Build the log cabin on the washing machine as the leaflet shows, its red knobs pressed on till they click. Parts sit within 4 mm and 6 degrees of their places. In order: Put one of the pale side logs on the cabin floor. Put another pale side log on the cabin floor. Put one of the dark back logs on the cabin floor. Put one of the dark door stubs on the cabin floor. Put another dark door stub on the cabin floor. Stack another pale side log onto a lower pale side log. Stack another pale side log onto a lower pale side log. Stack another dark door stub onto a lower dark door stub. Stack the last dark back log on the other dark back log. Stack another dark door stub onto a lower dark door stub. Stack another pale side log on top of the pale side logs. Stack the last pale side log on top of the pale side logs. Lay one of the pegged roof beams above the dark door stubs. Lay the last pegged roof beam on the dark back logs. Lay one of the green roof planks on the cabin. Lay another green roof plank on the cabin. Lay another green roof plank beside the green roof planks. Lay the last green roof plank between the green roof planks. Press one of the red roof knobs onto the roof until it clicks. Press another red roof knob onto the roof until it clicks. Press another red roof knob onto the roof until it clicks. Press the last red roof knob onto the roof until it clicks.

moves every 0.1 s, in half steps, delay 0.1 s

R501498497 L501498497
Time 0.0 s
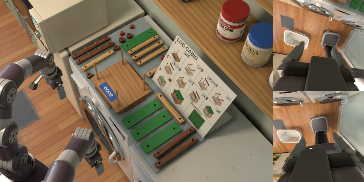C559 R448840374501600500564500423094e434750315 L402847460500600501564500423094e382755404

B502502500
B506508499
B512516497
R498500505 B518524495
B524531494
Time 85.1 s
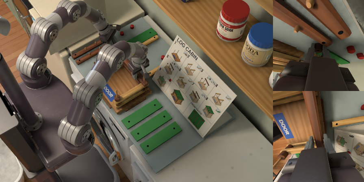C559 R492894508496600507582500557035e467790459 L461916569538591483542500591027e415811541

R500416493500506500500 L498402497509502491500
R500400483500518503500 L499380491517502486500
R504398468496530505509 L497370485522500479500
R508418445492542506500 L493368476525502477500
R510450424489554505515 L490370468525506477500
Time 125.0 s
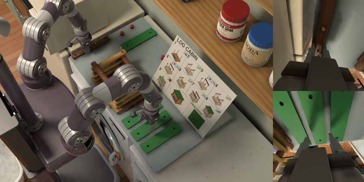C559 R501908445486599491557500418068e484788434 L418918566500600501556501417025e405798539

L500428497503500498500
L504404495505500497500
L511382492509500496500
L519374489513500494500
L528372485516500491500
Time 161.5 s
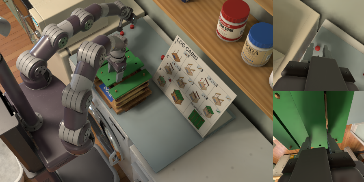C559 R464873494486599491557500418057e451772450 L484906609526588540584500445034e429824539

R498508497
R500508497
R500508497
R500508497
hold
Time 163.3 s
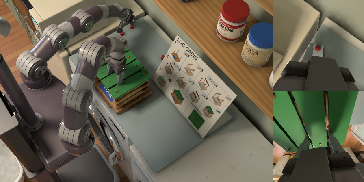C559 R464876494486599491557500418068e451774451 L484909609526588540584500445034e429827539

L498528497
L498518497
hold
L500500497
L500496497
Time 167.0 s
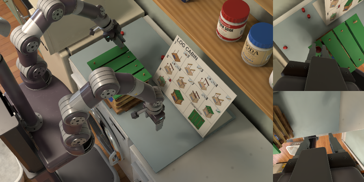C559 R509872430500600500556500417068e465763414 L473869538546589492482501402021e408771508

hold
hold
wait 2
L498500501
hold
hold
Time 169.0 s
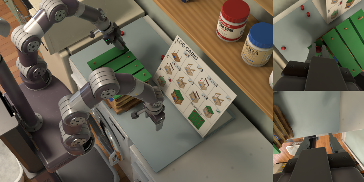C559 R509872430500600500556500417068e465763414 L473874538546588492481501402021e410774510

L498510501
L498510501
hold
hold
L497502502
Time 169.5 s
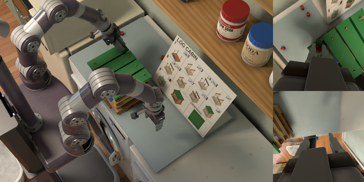C559 R509872430500600500556500417068e465763414 L473875538546588492481501402021e410775510

L497496502
L497494502
hold
hold
hold
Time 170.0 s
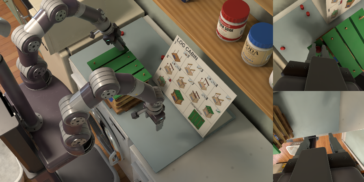C559 R509872430500600500556500417068e465763414 L473875538546588492481501402021e410775510

L497498500500500500500
hold
hold
hold
L497498500500500500513
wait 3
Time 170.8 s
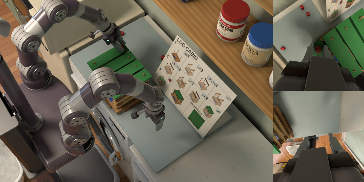C559 R509872430500600500556500417068e465763414 L473875538546588492481501402034e410775510

hold
L497484500
L498466501
L499458508
L499462516500498500500
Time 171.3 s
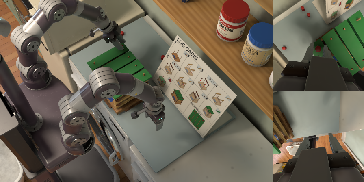C559 R509872430500600500556500417068e465763414 L473870539546588492481501402034e409773509

L497478544501494504500
L495494577500488510500
L495522601498484514500
L495546611497480517500
L495564611499476520500
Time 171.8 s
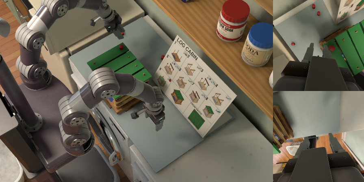C559 R509872430500600500556500417068e465763414 L472870556540592495490498401034e411774516

L493570608501476519500
L492574603503476518500
L493578601504476517500
L494584592504476517500
L494588582505478514500
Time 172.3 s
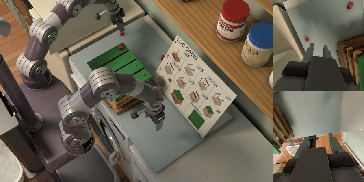C559 R509872430500600500556500417068e465763414 L471888583524597501511498401034e420795534

L496580564504484509500
L498566546503492505500
L498548526504496502500
L499532508
L500516500
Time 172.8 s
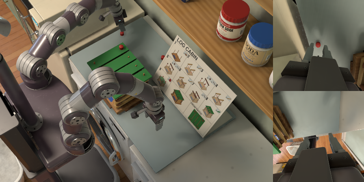C559 R509872430500600500556500417068e465763414 L470906597517598504521500402034e423819543

L500506497
hold
hold
L499512496
L498528494
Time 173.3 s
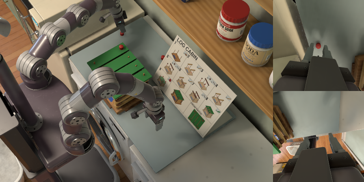C559 R509872430500600500556500417068e465763414 L470908597517598505521501402034e423821543

L499536496
L499536498
L499528498
L499520498
L499508498
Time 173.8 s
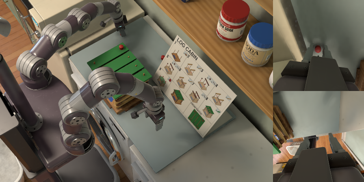C559 R509872430500600500556500417068e465763414 L470917596517598505521501402034e424828543

hold
L498498497
L498498497500500500466
hold
hold
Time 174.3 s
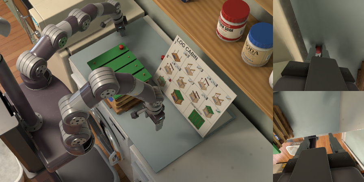C559 R509872430500600500556500417068e465763414 L470918596517598505521501402021e424830543

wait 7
L498480497
L498458497
L497428495
L494406487
L491386477
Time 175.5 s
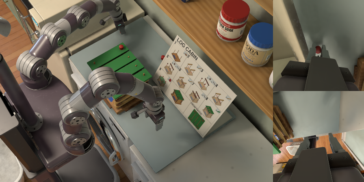C559 R509872430500600500556500417068e465763414 L470910596518598505521501402021e424822543

L486378463
L480378451
L475384440
L472392429498498501500
L469396421497492502500
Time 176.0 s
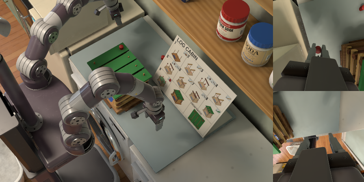C559 R509872430500600500556500417068e465763414 L466881586518598506521502402021e419792534

L466404414497482502500
L463412409497470502500
L461420403497462502500
L459428400497458502500
L457438393497456502500
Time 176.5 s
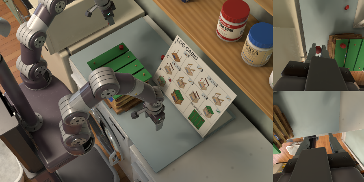C559 R509872430500600500556500417068e465763414 L459859567517598508537501407021e408768514

L456448392497456502500
L454462386497454502500
L453480384498454501500
L452510387498456501500
L455538395499458498500
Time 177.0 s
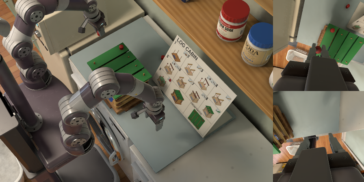C559 R509872430500600500556500417068e465763414 L447846536512598514573501432021e392756492

L466570417499462498500
L475590444499470498500
L485586469497482500500
L494570485499492498500
L498550494
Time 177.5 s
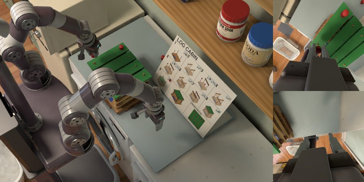C559 R509872430500600500556500417068e465763414 L439863518508598516590500456021e391758487

L498532497
L497514500500500500500
hold
hold
hold
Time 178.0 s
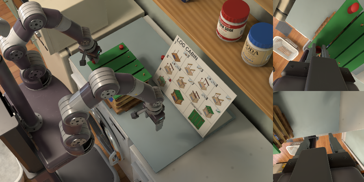C559 R509872430500600500556500417068e465763414 L439871517508598516590500457021e395761489

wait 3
L498500501
hold
hold
L497498500
hold
L497502500
L496508501
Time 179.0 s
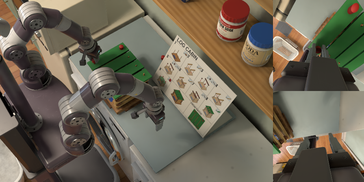C559 R509872430500600500556500417068e465763414 L439871517508598516590500456021e395761489

L496510501e513502505
Re504498502 L497510500e516498508
L497510500
L500510500
L497506500
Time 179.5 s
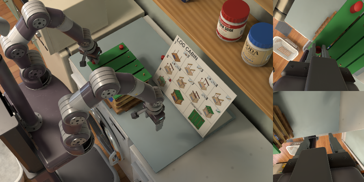C559 R509872430500600500556500417068e465763415 L439874517508598516590500456021e398761490

hold
hold
hold
L497504500
L498508501
L498510501
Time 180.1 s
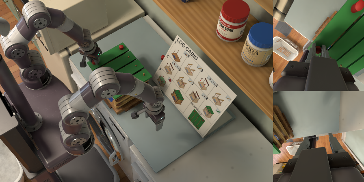C559 R509872430500600500556500417068e465763415 L439875517508598516590500456021e399762491

L497510500
L497512500
L497508502
L497502502
L496496501
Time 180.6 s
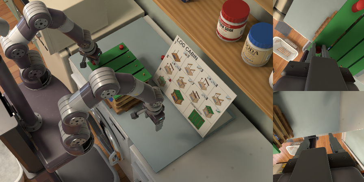C559 R509872430500600500556500417068e465763415 L439876517509598516590499457021e400762491

L497494500
hold
hold
hold
L497498500
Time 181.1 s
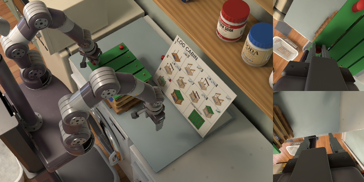C559 R509872430500600500556500417068e465763414 L439876517508598516590500457021e399762491

hold
hold
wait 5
L497498500500500500513
hold
L498496501
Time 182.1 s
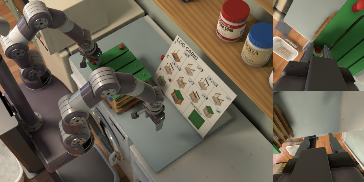C559 R509872430500600500556500417068e465763415 L439876517508598516590500457034e399762491

Re500502500 L498486501e500488500
Re500504500 L497472500e493478497
L503462500
L511458505
L536456516503502498500
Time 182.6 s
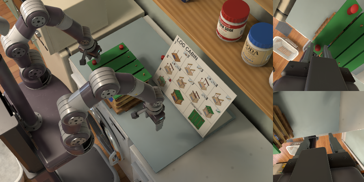C559 R509872430500600500556500417068e465763414 L439871518508598516590500457034e398759490

L568458530505506494500
L592468540508512490500
L607478547508516487500
L612488551511516485500
L613498553515518482500
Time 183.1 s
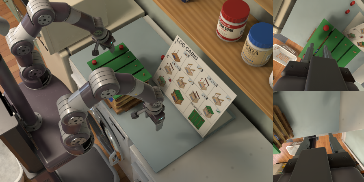C559 R509872430500600500556500417068e465763414 L460862527517596520586496449034e403759493

L612510551517518483500
L611520549517518483500
L609530548516518484500
L607540547517518483500
L604546547517518483500
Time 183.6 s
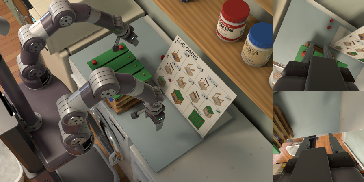C559 R509872430500600500556500417068e465763414 L490866540533590529576494435034e420769500

L601550546517518483500
L598554546517518483500
L597558544520516483500
L593562542518516485500
L589568540518514485500
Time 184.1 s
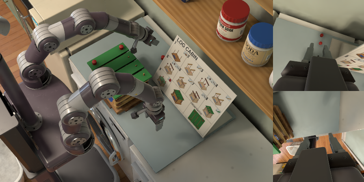C559 R509872430500600500556500417068e465763414 L516881552548580536565496424034e436791507

L582574540517512486500
L574576536515510490500
L560568529511508492500
L544558520
L525542512504502495500
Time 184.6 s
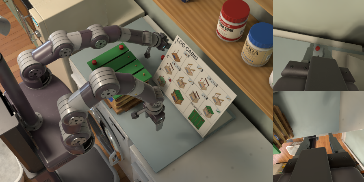C559 R509872430500600500556500417068e465763414 L536899561557572540557500418034e447821512

L508532504
L498518501
hold
L497500500
hold
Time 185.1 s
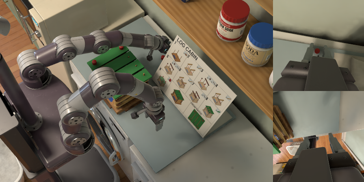C559 R509872430500600500556500417068e465763414 L538905562558570541557500418034e449832513

Re493510497
L497506500
L496522498
L496532498
L497538500
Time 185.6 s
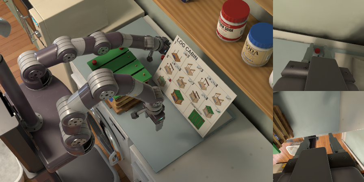C559 R509872430500600500556500417068e464764414 L538909562559570541557500418034e449835513

L497532500
L497524500
L497512500
hold
hold
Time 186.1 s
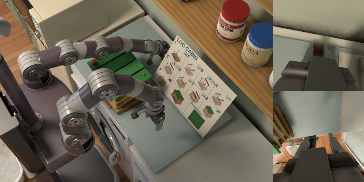C559 R509872430500600500556500417068e464764414 L538915562559570541557500418034e448843512

L496498498500502500466
L496498498
L496498498500500500500
hold
hold
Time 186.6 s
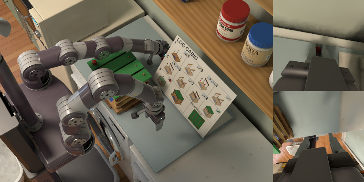C559 R509872430500600500556500417068e464764414 L538915562559570540556500417021e448843512

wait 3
L494498499
hold
hold
L494496499
L493482497
L492460496
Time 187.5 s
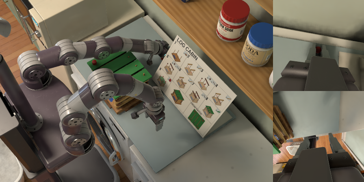C559 R509872430500600500556500417068e464764414 L538915562559570540556500417021e448843512

L490428490
L487404482
L480388468
L471384452
L462386436
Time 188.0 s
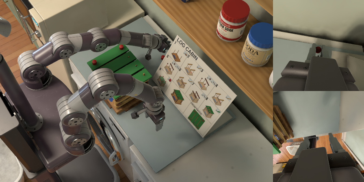C559 R509872430500600500556500417068e464764414 L536900560559570540556500417021e446823510

L456394428498496501500
L452404421498490504500
L448412416498482504500
L446420413498474504500
L444426410497468502500
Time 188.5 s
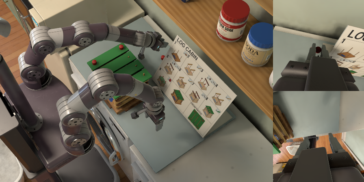C559 R509872430500600500556500417068e464764414 L525871540556571544562500421021e434798497

L439434403497466502500
L437442400500466503500
L435458397501466502500
L435476397503466500500
L441508409502472499500e491498453
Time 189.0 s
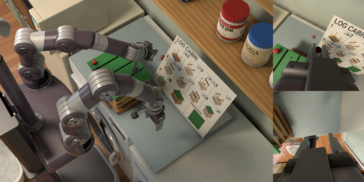C559 R509872430500600500556500417068e464764414 L510856515541571557581500442021e423787481

Re503500500 L454538427502478499500e508502460
L471556455500486500500e518516473
L485560479500492500500e518526485
L491548494e514524492
L494532499
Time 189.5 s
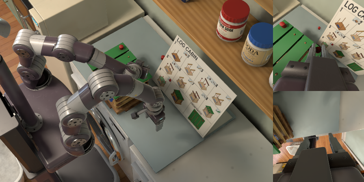C559 R509872430500600500556500417068e464764414 L500865499531570564590500457021e424789472

L494514499
hold
L497498500
hold
hold
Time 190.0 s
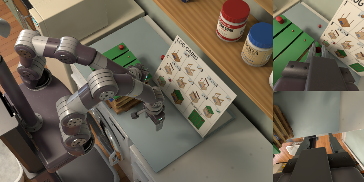C559 R509872430500600500556500417068e464764414 L500869499531570564590500457021e425791471

hold
L498498501
L500498503
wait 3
L497500500
L497504500
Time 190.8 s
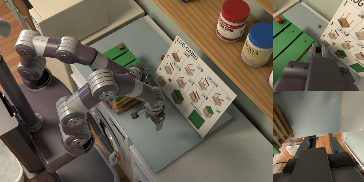C559 R509872430500600500556500417068e464764414 L500869499531570564590500457021e425791472

L497508500
L497510500
L498508501
L498508501
L496506501
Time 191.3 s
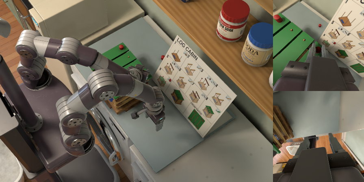C559 R509872430500600500556500417068e464764414 L500872499531570564590500457021e426793471

hold
hold
hold
L497502500
L498506501
L498508501
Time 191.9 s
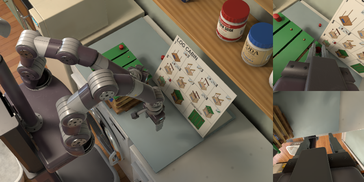C559 R509872430500600500556500417068e464764414 L500873499531570564590500457021e426793471

L498508501
L497508500
hold
L498500501
L498496501
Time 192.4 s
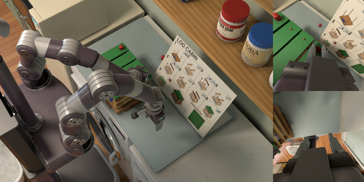C559 R509872430500600500556500417068e464764414 L500874499531570564590499457021e427794471

L497494500
hold
hold
L496498501
hold
hold
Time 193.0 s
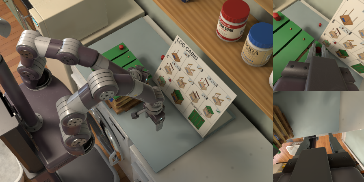C559 R509872430500600500556500417068e464764414 L500874499531570564590499457021e426794471

hold
L496498501500500500513
hold
hold
L497498500
hold
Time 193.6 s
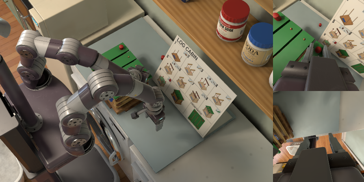C559 R509872430500600500556500417068e464764414 L500873499531570564590500457034e426794471

L498484501
L498468501
L497460507500502500500
L498464514
L494478541497504502500
